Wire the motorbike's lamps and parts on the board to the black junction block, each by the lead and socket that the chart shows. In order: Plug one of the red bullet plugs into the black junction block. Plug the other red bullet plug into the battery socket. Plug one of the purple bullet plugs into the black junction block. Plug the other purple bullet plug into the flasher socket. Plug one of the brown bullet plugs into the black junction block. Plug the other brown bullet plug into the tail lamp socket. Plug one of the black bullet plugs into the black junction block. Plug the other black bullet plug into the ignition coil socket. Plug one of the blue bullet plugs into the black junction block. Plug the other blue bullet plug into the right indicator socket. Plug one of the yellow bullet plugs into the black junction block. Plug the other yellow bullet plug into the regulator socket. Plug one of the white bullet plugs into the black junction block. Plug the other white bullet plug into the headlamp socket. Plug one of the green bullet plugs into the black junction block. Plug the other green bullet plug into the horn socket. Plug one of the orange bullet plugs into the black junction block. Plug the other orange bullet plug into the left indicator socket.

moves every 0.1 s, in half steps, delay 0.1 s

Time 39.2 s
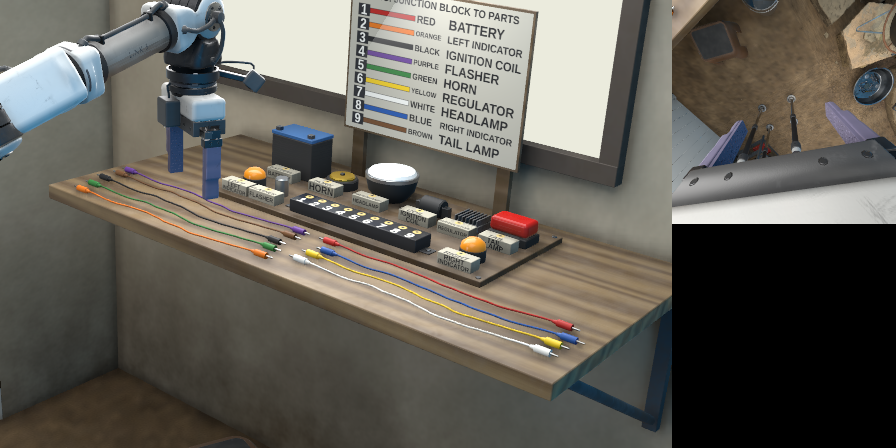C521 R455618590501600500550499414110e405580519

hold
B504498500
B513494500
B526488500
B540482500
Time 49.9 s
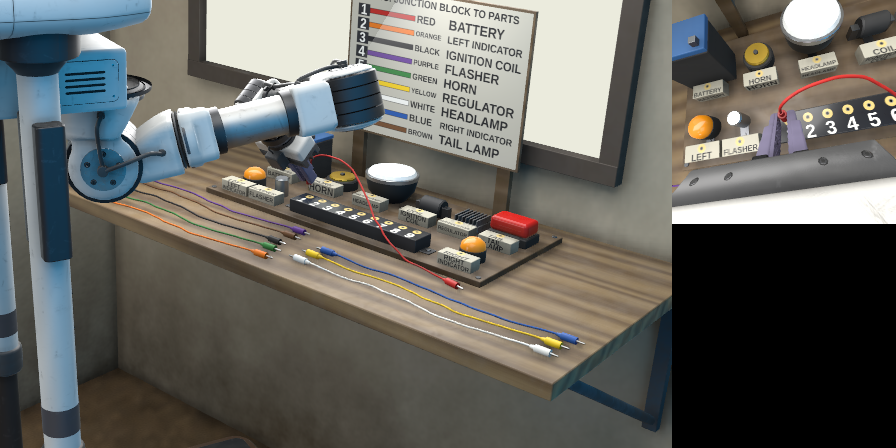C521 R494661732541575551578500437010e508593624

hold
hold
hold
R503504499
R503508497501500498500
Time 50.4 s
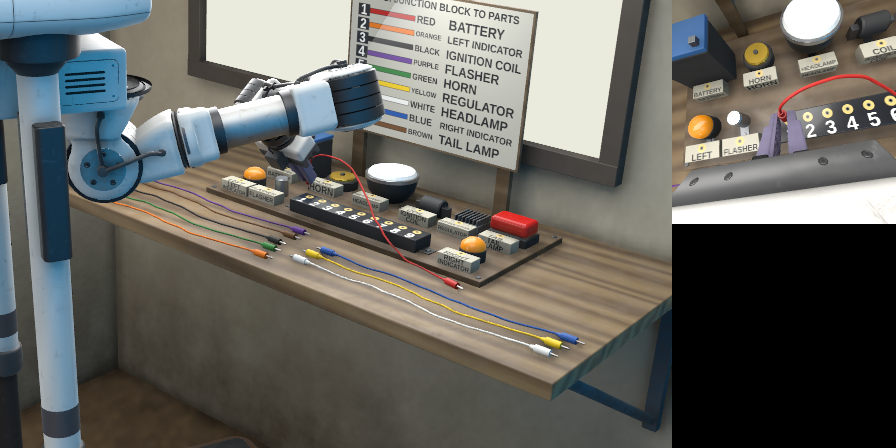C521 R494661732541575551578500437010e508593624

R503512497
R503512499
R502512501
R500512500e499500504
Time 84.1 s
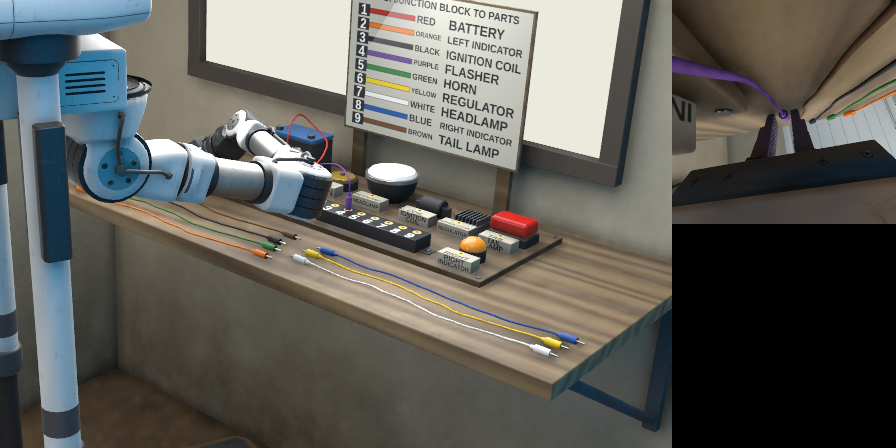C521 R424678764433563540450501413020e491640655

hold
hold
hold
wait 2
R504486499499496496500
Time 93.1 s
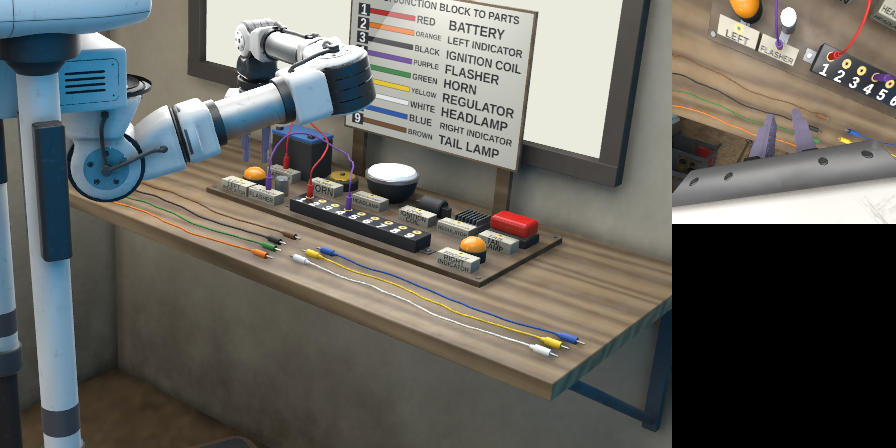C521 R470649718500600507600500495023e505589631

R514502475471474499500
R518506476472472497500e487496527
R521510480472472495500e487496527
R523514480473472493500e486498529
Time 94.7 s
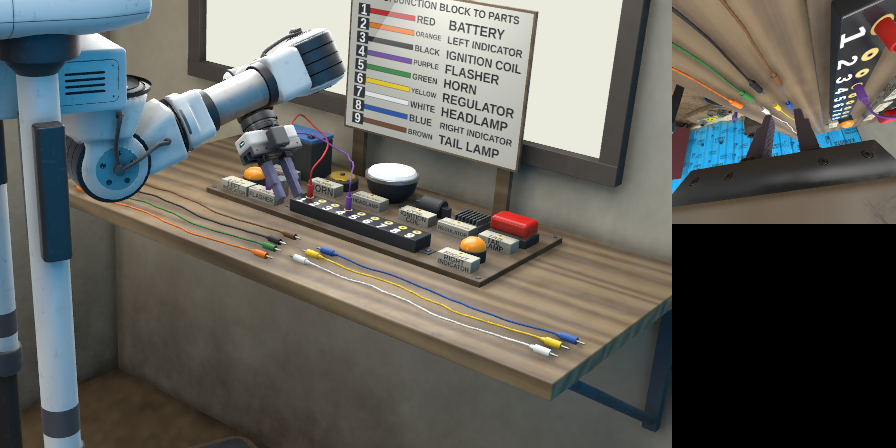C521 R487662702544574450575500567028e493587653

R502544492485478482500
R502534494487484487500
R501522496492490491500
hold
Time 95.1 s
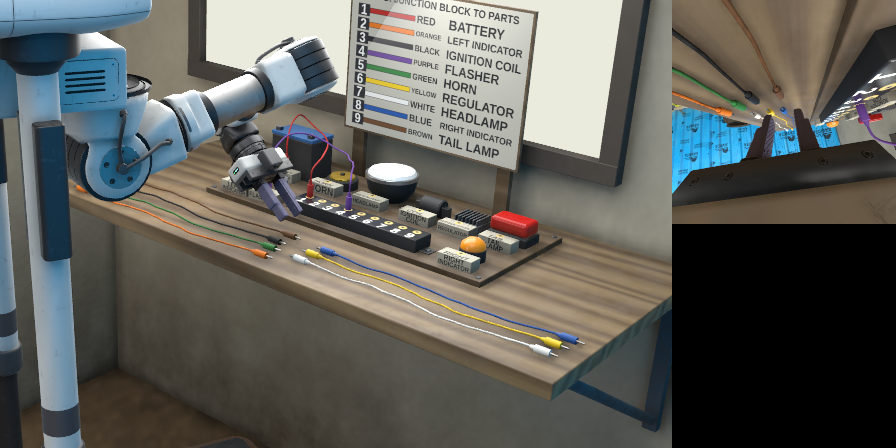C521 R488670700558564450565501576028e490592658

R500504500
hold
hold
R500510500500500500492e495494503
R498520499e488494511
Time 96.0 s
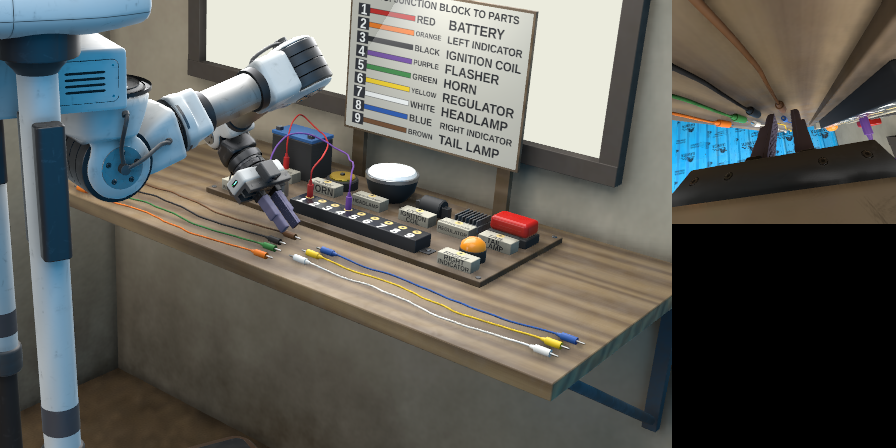C521 R488676700560563450564500577020e487592662

R500512500
R500506500
hold
R500500500500500500480
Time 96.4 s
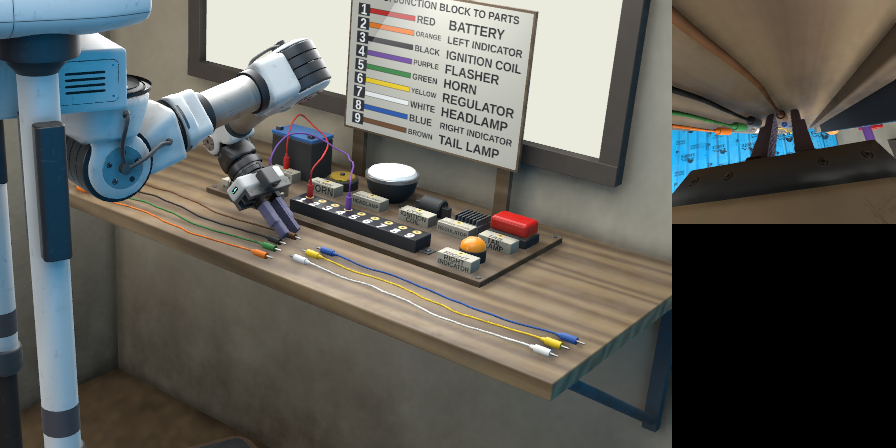C521 R488678700560563450564500577020e487594662

hold
hold
hold
hold
hold
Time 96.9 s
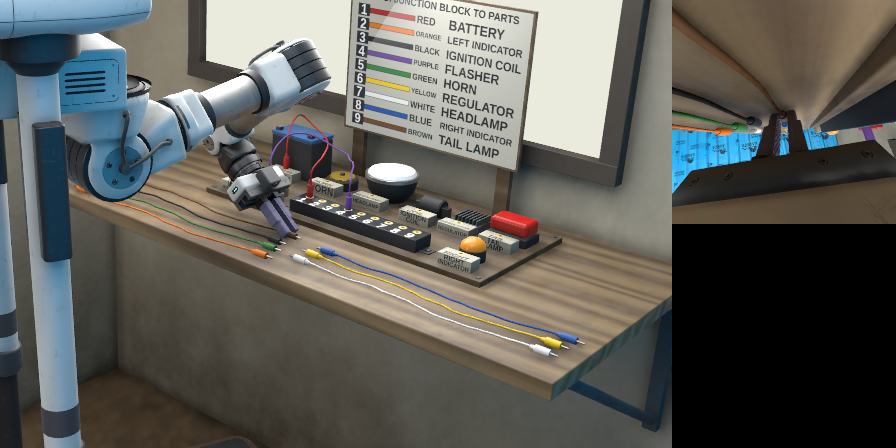C521 R488678700560563450564500577011e487594662

hold
hold
hold
hold
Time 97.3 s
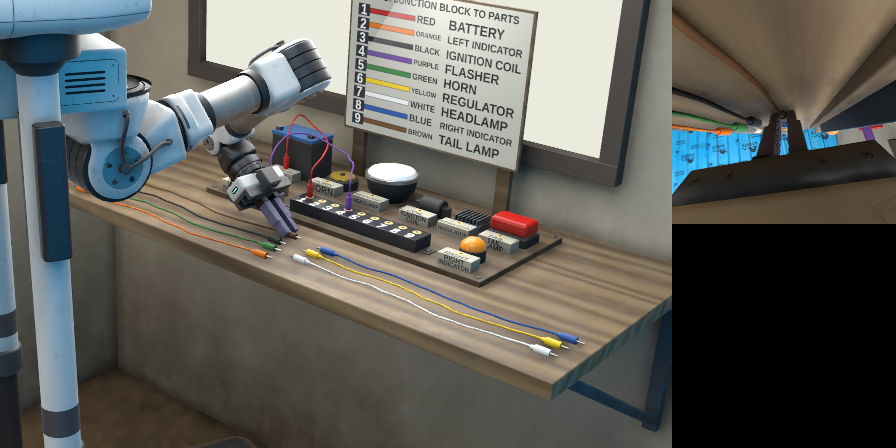C521 R488678700560563450564500577010e487594662

hold
R500486500503502503500
R502472501506508506500
R507454498511514512500
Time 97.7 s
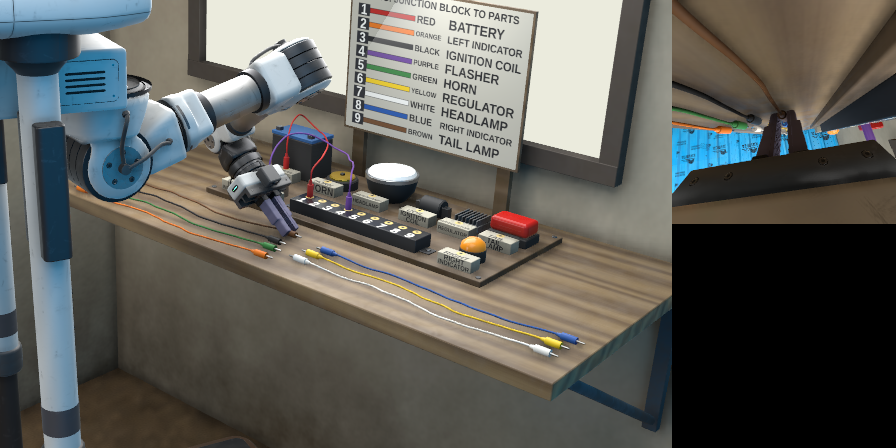C521 R488677701559564451565500576010e488593662

R513448494514520515500e522462457
R523454487517524518500
R532470479519526519500
R540480473520528517500
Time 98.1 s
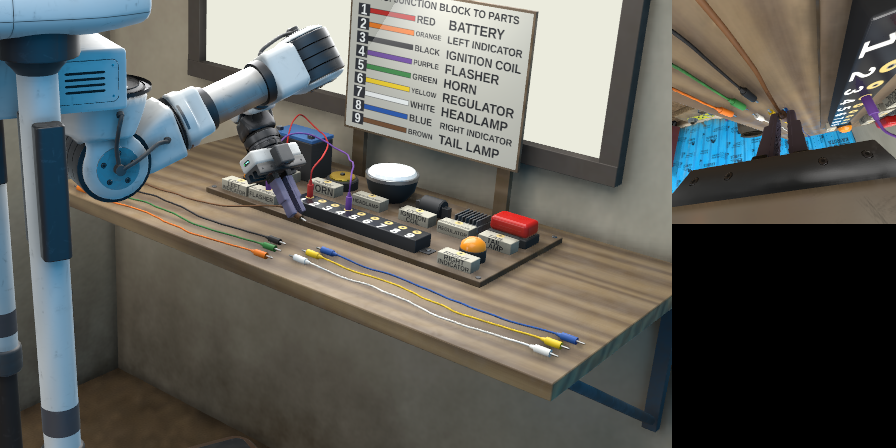C521 R491668699544575451575500566010e492586653

R543480472522528516500
R542480469522528516500e532478420
R542480469525528514500
R542480469525528514500e530494413
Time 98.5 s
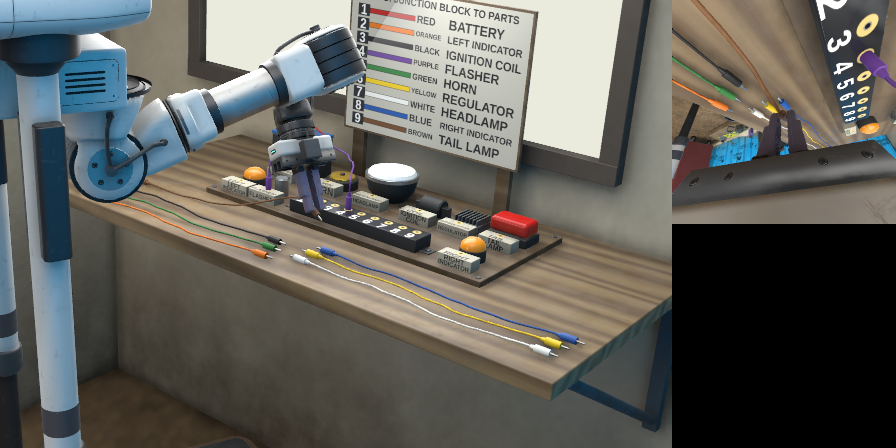C521 R499664693526586456586500550010e500583638

R542480469525528512500e536518409
R540482469524528510500e532520407
R540482467524528510500e523512411
R540482467527528509500e513500409
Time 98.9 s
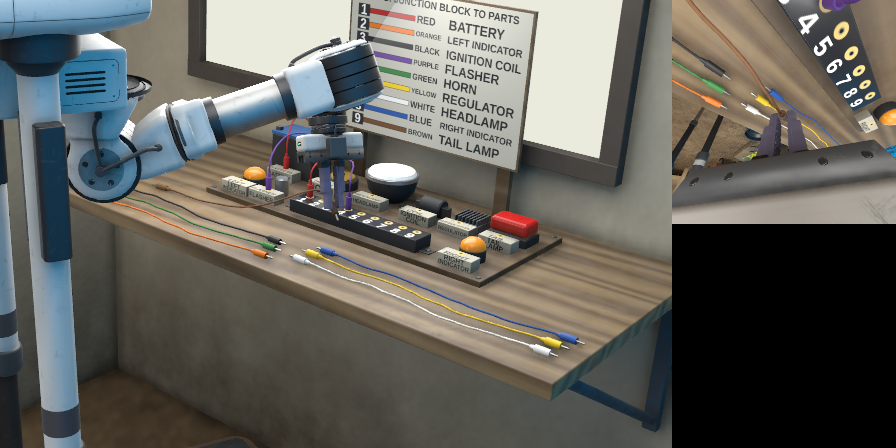C521 R507660686511595469595500532010e507584619

R540482467527528507500e513514403
R540482467528528505500e513532408
R540482467528528505500
R540484467527528502500
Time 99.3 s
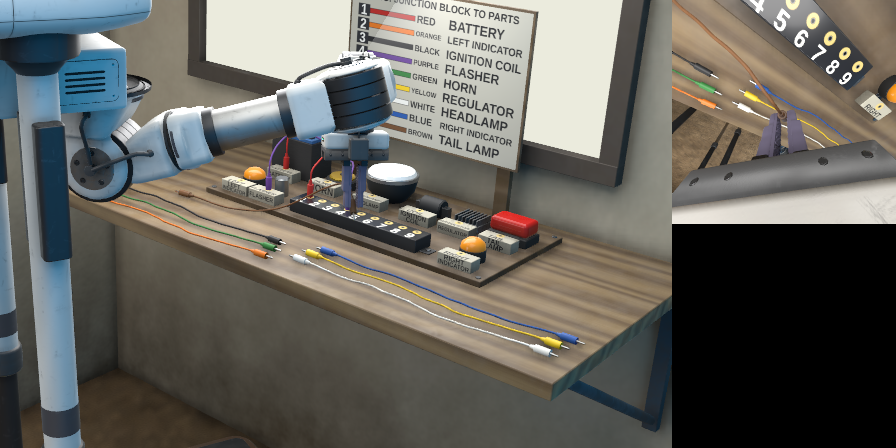C521 R516656679502599487599500513010e509587601

R539484471527528500500
R537488478527526500500
R536490486528526499500
R535494495528528499500
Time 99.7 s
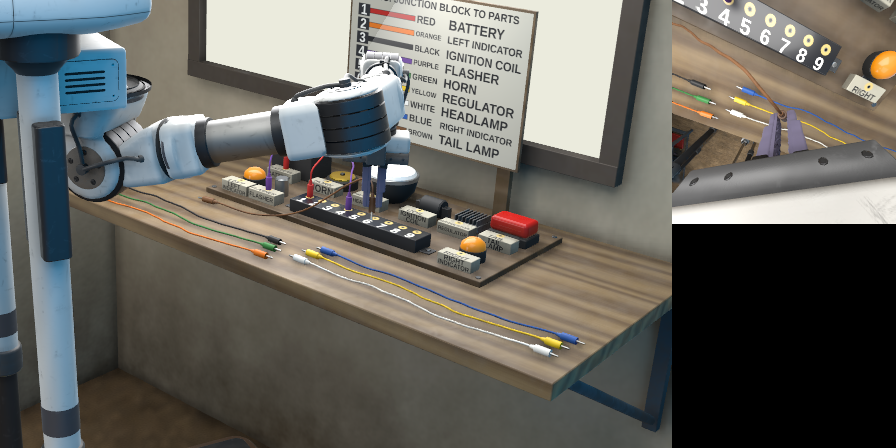C521 R523653674501600506600500494010e509591584

R534494505528528497500e491514457
R533498515527528494500
R531502521528528492500
R529504526528528492500
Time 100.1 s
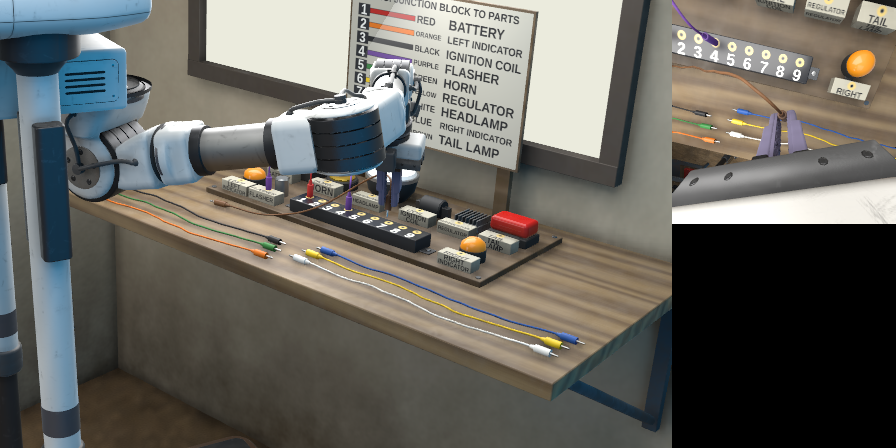C521 R530652676507597525597499474010e507594574

R531504529526528490500
R529506533525528489500
R528508530525528487500e499510491
R528506530525528487500e499506496
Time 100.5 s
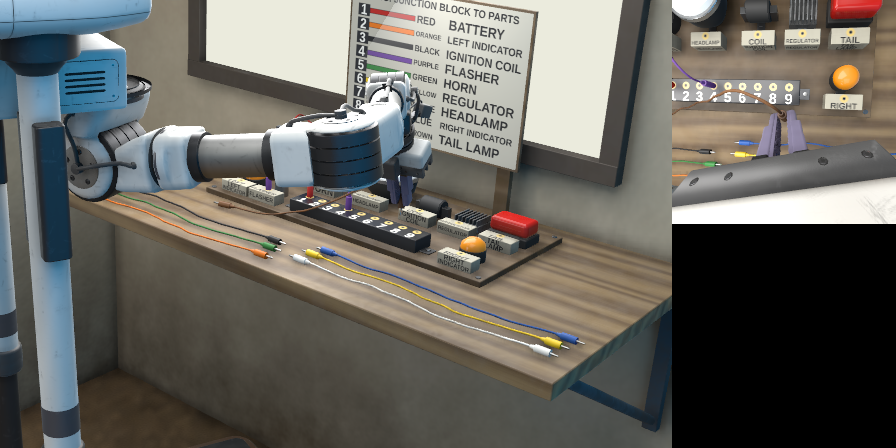C521 R536653682520590539589500455010e507598571

R528506530524526485500
R527518534519524485500
R525530533516520488500
R519536525511512493500
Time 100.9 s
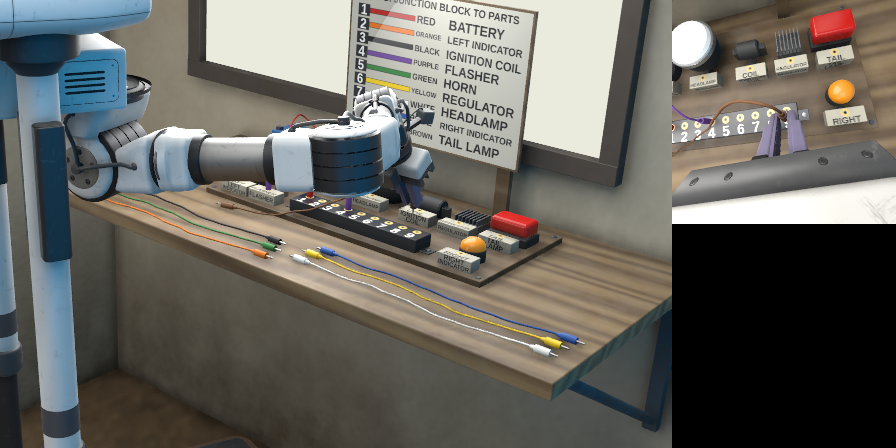C521 R542656688536580547580499440010e507600571

R514534515
R506522508501502498500
hold
hold
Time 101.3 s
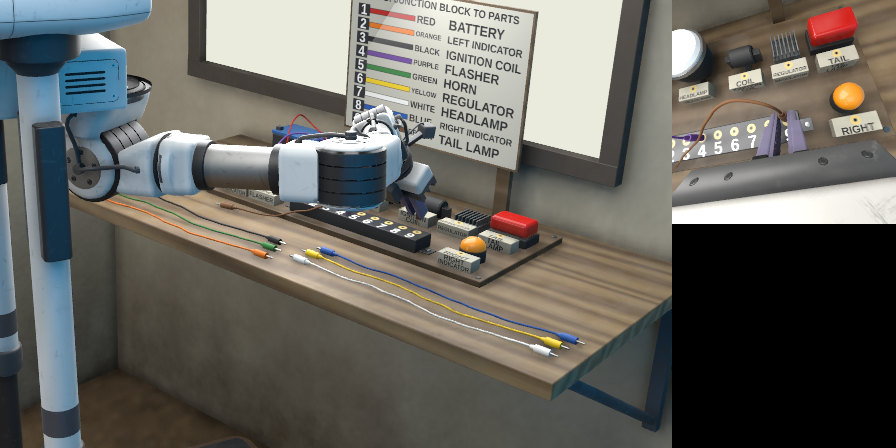C521 R544661691540578548577499437010e509606574

hold
hold
hold
R500502500
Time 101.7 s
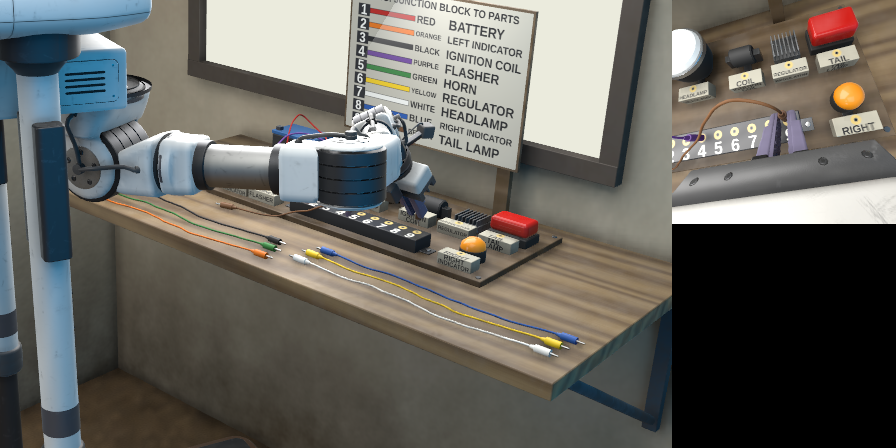C521 R544661691540578548577499437010e509606575

R501506498
R501510498503500499500
R501510498
R500510500e500502500
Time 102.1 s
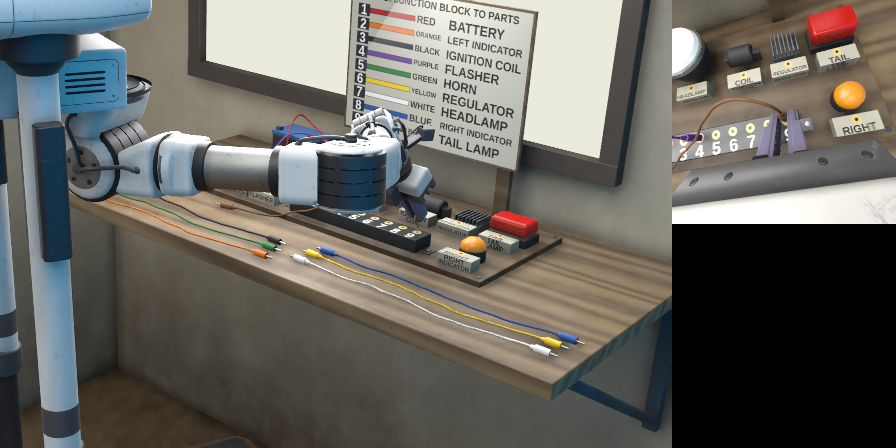C521 R544663691541577549577500437010e509607574

R500512500e500496500
R500512500e500500500
R500512500
R500512500
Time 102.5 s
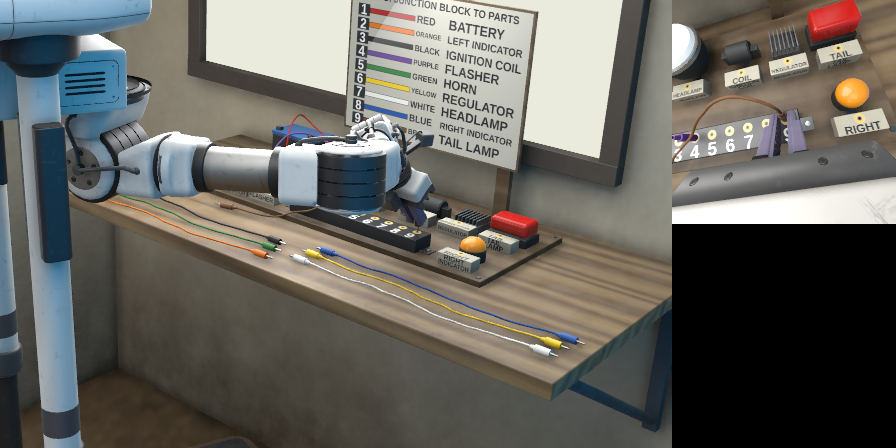C521 R544665691541577549577499437010e509607574

R500516500
R500518500
R502520501
R500520500
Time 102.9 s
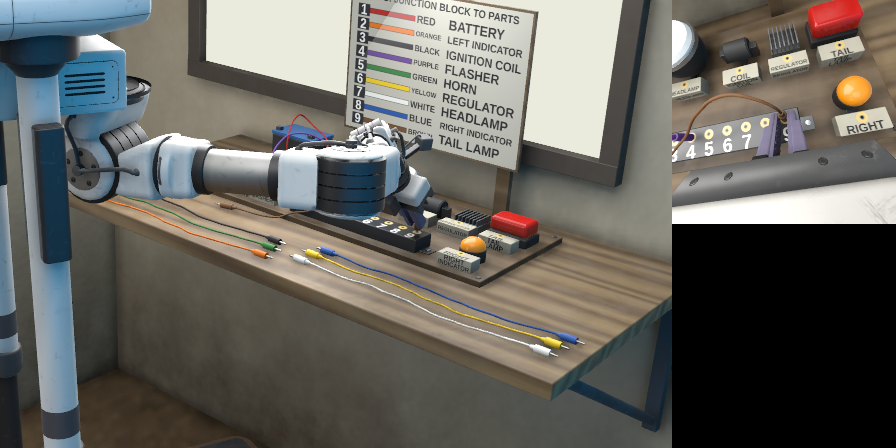C521 R544666691541576550577499437010e509609574

R502524501
R502526501
R502524501
hold
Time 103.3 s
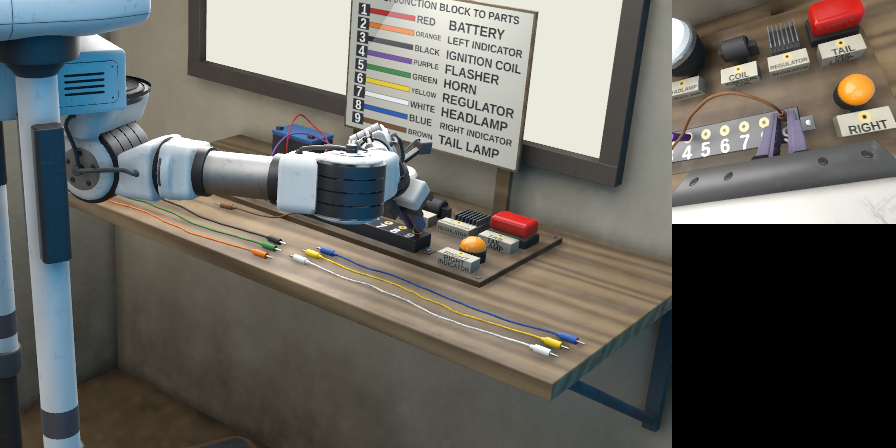C521 R544668691542576550578499437010e509610574

R500514500
R500508500
R500504500
R500500500
R500498500
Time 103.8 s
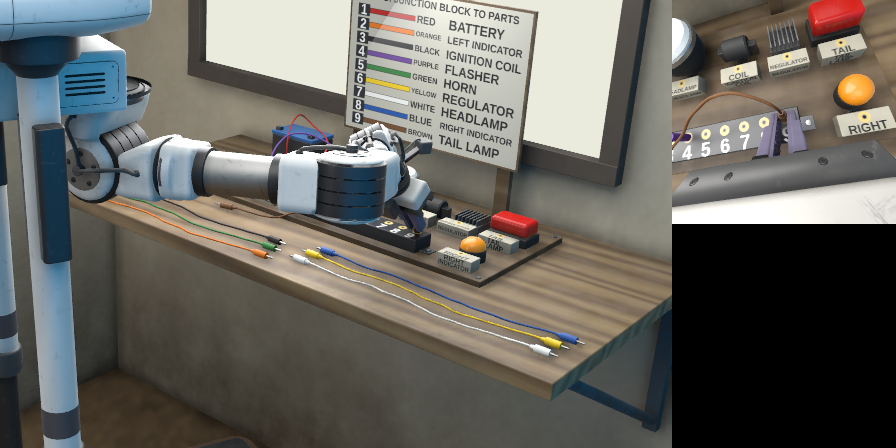C521 R544668691541576550577499437010e509610574

hold
hold
R500498500500500500513
hold
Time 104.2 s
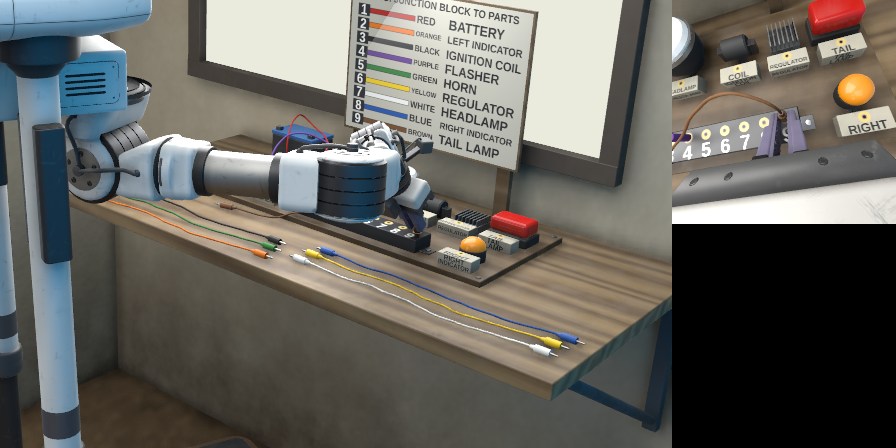C521 R544668691541577549577499437010e509610574

hold
hold
R497496497
R491484489
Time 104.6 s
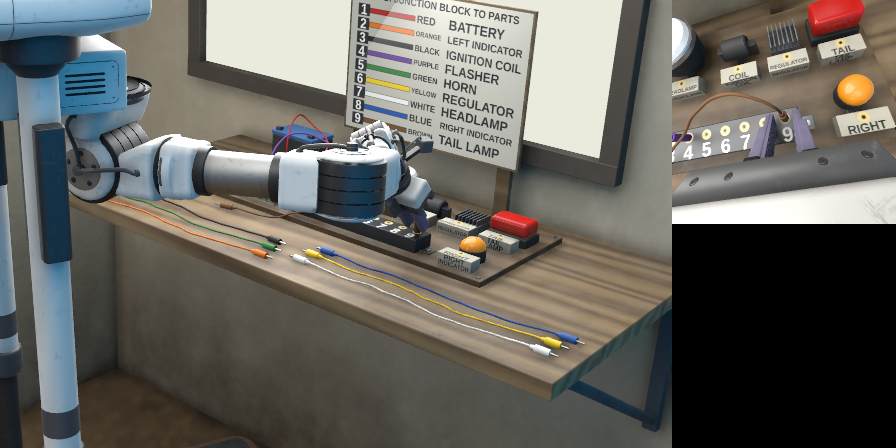C521 R544667691541577549577499437023e509610574

R481470481497504503500
R464456476491508508500e494452494
R446452478486514512500e496440505
R433460487482520517500e501440530
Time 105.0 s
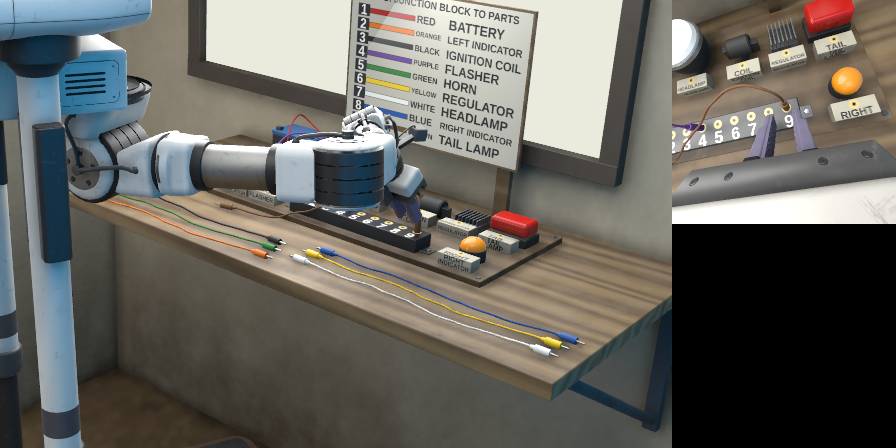C521 R539661687540580545575500434023e508605572

R427472497478524522500e507450551
R427476504477524524500e508456559
R427476506479524525500e506460559
R427476504479526527500
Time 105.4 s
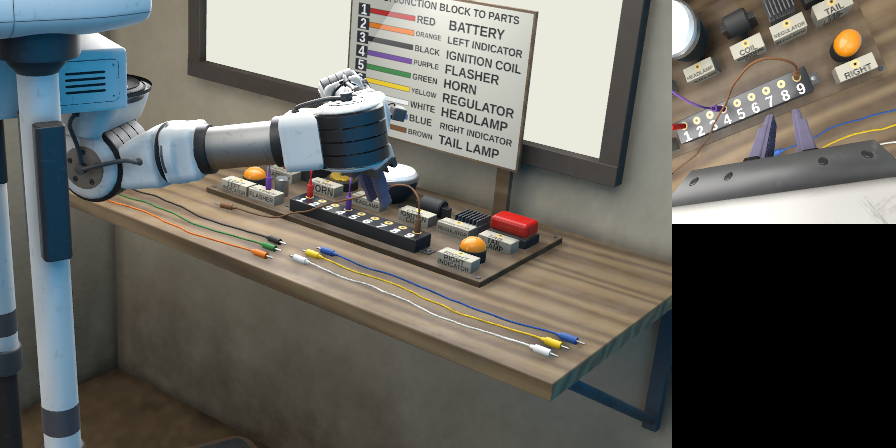C521 R525654686533590527564500423023e509594580

R427478504481526527500
R428480508483526528500
R432484514484526529505
R434486521484524529500e503494562
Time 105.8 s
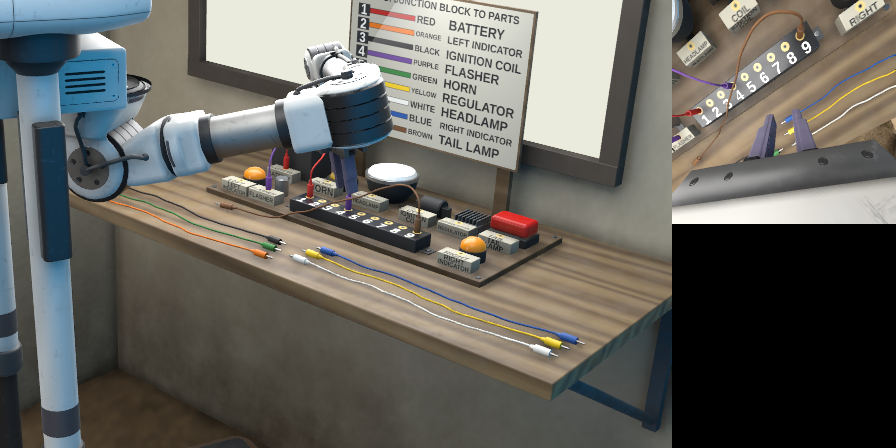C521 R510650687518598510548500412023e509589591

R436492528486524531500e502500564
R440498535488526532500e503508562
R443506540490526530500e504518560
R445510545490524530500e503526562
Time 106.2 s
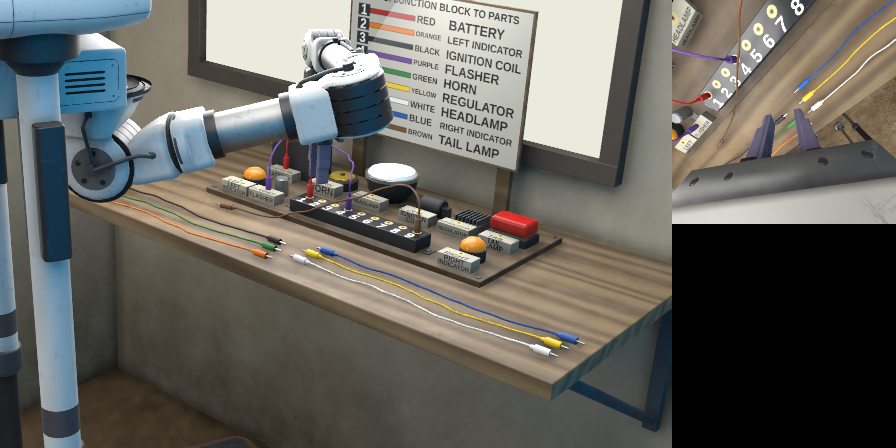C521 R497649694498600500532500405028e510589603

R448512550492524531500e502530558
R449512553494526532500e501536555
R449512553496526532500e500534546
R450514551498526533500
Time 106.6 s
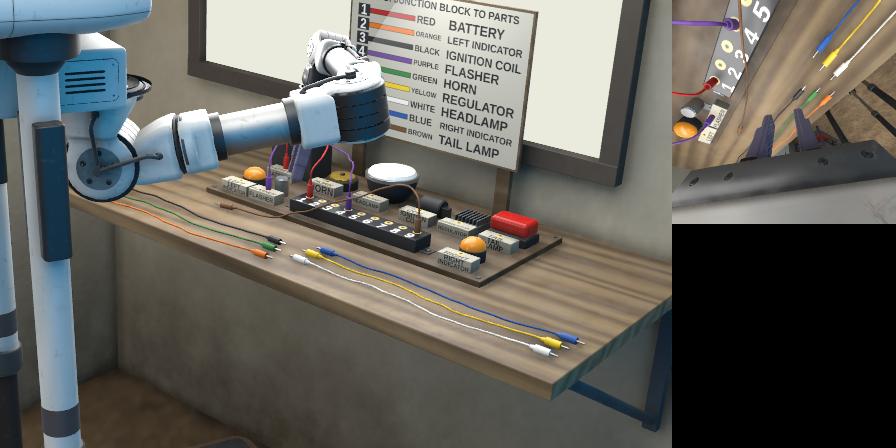C521 R487651704476597497514500401028e510595616

R452514552498526531500
R449514553500524532500
R449512553502524532500
R452512552502526532500
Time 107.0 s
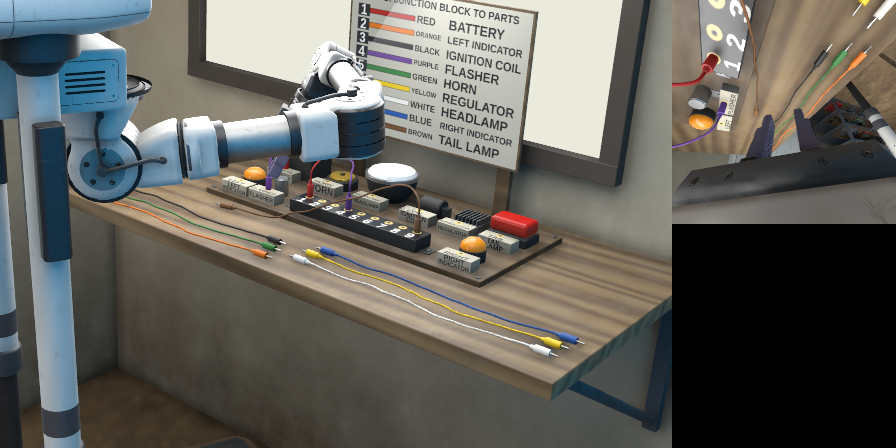C521 R477654715454589502496501400028e510603624

R452512552505526531500e498546518
R452514552507526532500e498546512
R452516552507526530500
R450524549507526532500
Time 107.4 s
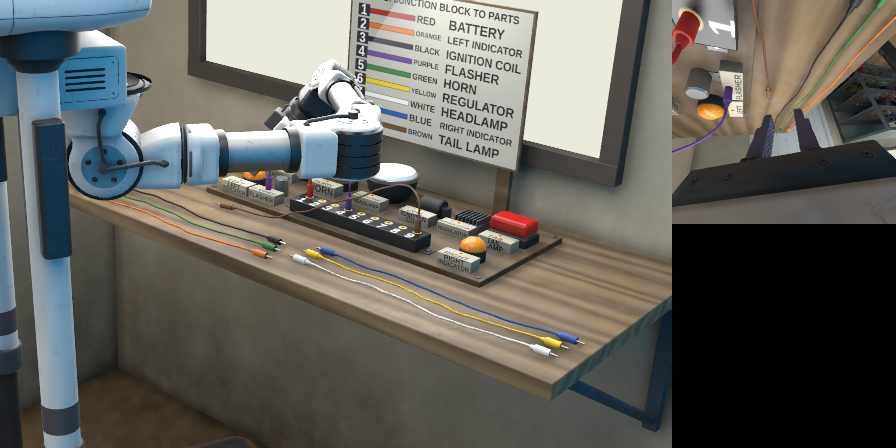C521 R467657725437577515478501402028e510613627

R454532544509526530500
R459550537512524529500
R466558527512522523500e494574481
R474554517507516517500e493558483
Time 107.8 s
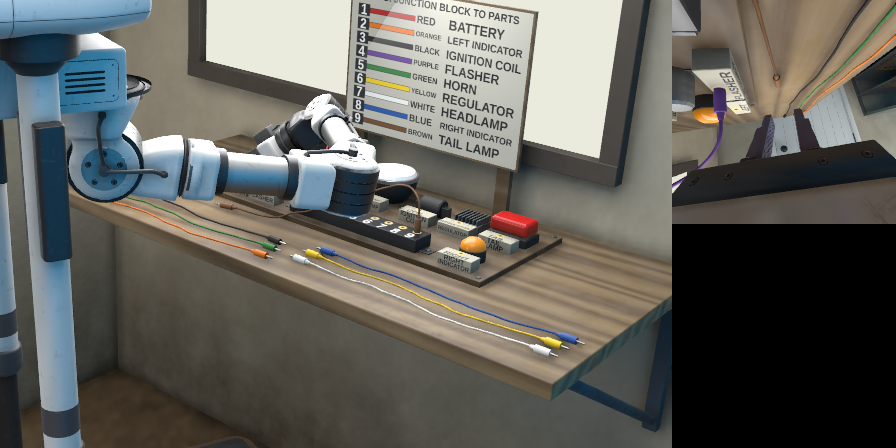C521 R458664734427561531462501408028e509627627

R484536510505510510500e494536492
R492518504
hold
hold
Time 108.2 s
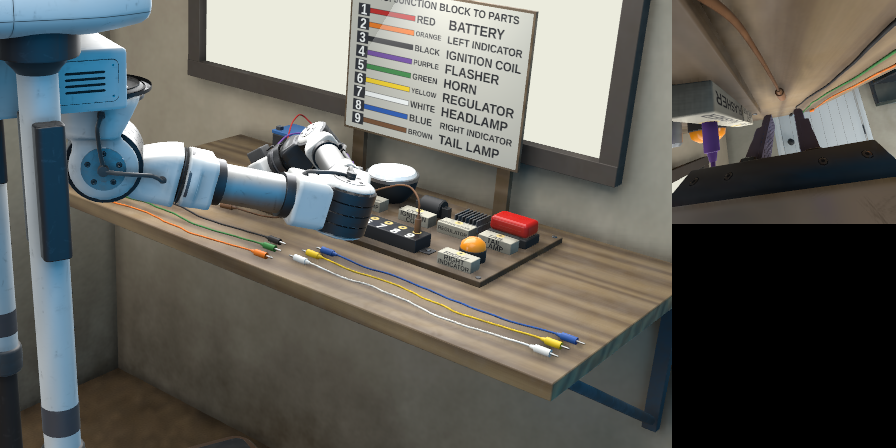C521 R455671736425555537456501410028e508636625

hold
R500502500493500489491
R499506502488500477500
R497514501488500473500
R498524499488500477500
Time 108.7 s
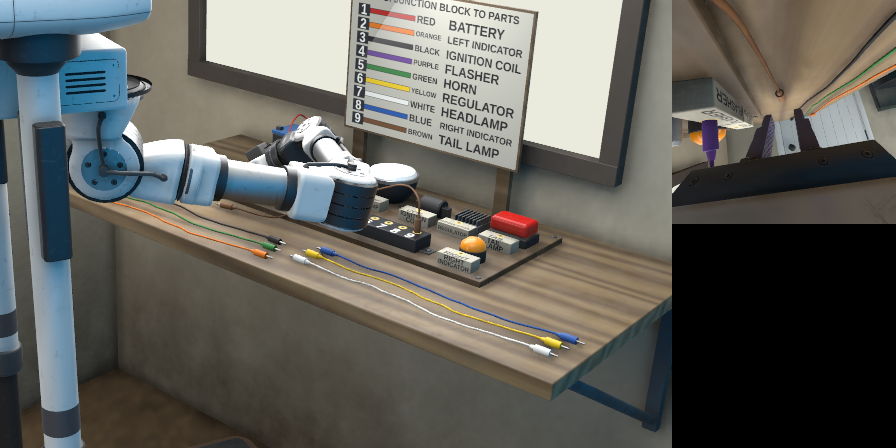C521 R455671736430562535456501410028e508631627

R500528500491500482500
R500526500494500487500
R498520499498500493500
R500516500
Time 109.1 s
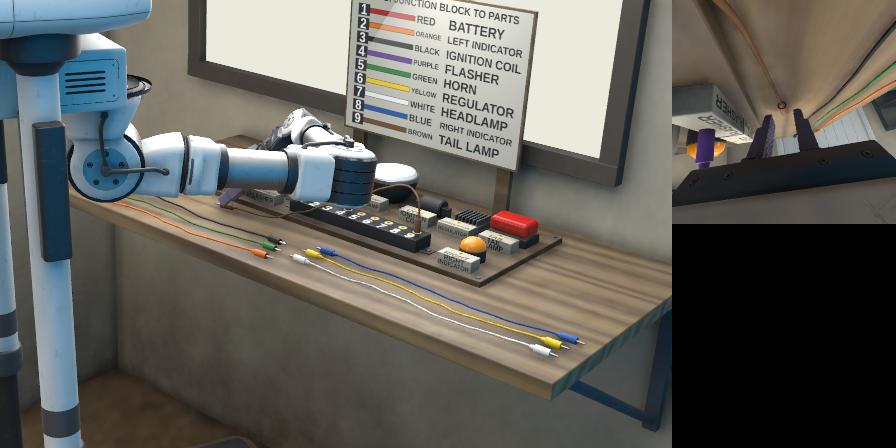C521 R454676736438573530456500410020e508625631

R500510500
R500506500
R500502500
R500502500500500500480
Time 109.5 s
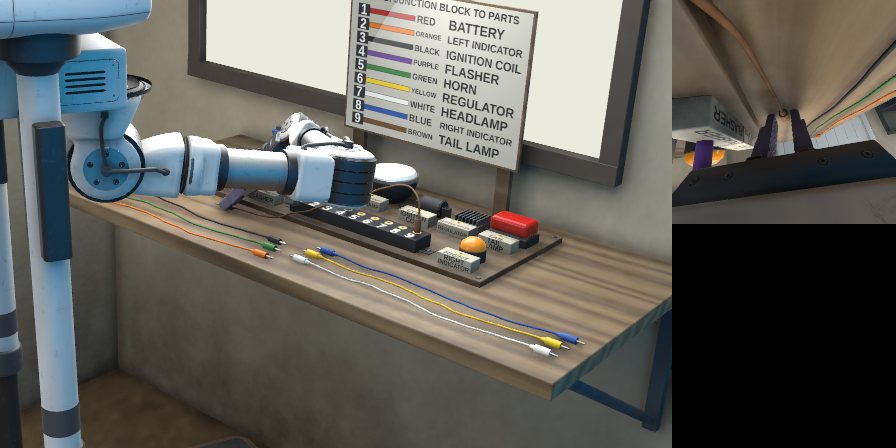C521 R454679736439573530456501410019e508626631

hold
hold
hold
hold
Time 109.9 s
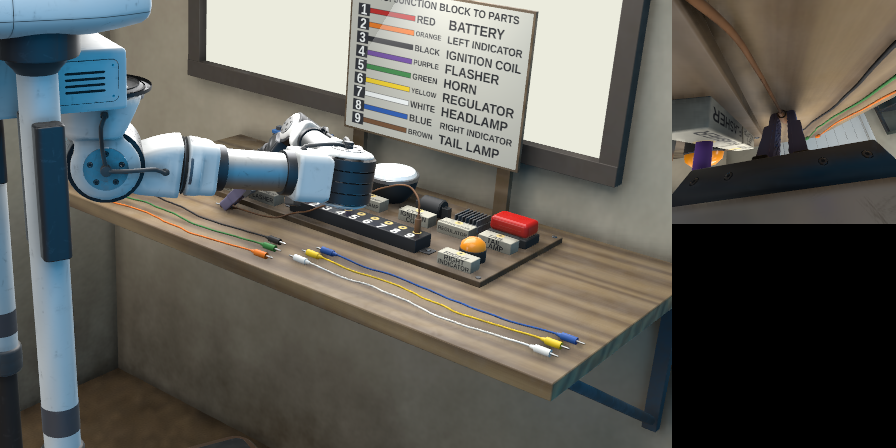C521 R454679736439573530456501410010e508626631

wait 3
R504486501499500497500
R508466501497496495500e501464509
R518438497497492491500
R530420493494488487500
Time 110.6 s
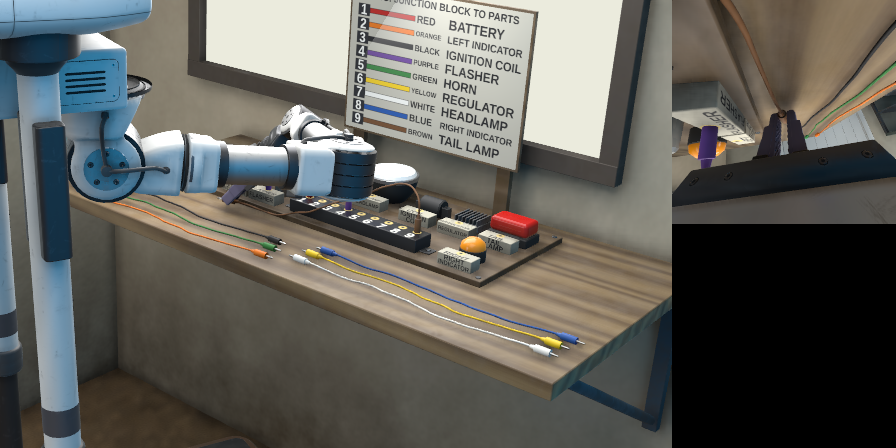C521 R455674736440575528458501409010e508623631

R550416487494482481500
R571420481491476476500
R585426477490474472500e491426516
R590430477491474470500e488424511
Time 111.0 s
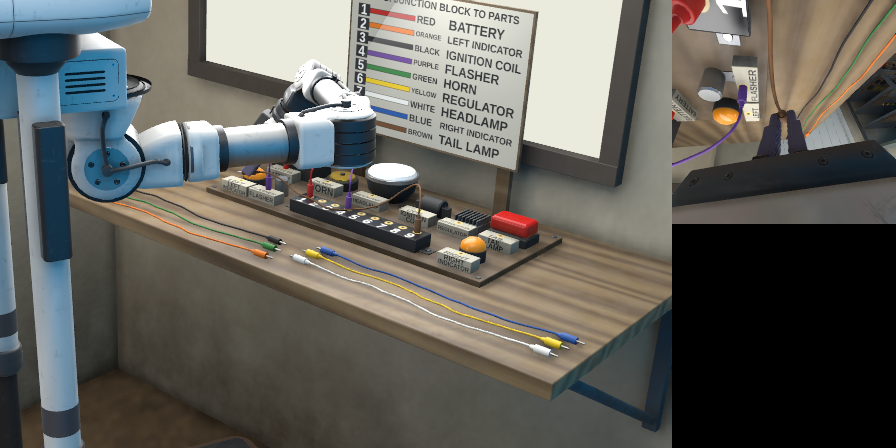C521 R467658733449584517470501405010e508610633

R592434475493474470500e487430508
R592434475493472468500
R592434477495472469500
R590434477498472468500
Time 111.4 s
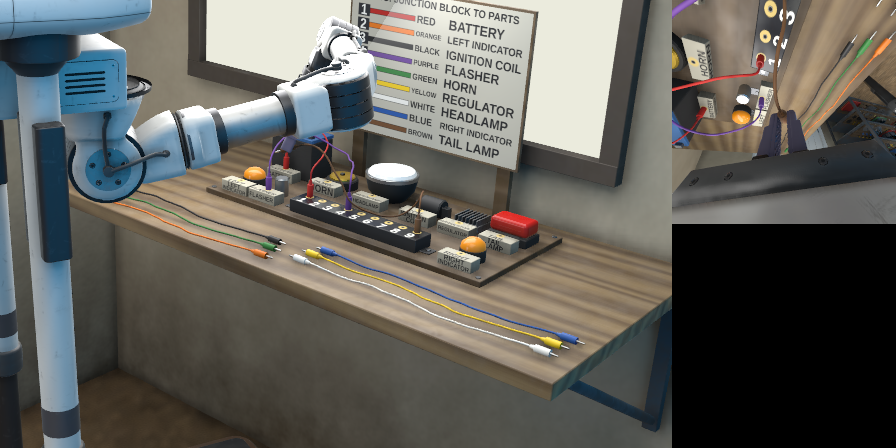C521 R485644727466594504489501401010e505596635

R590436475500474468500
R591436473500474466500e489448490
R593444473500474466500e488450484
R593452473502474467500e492456479
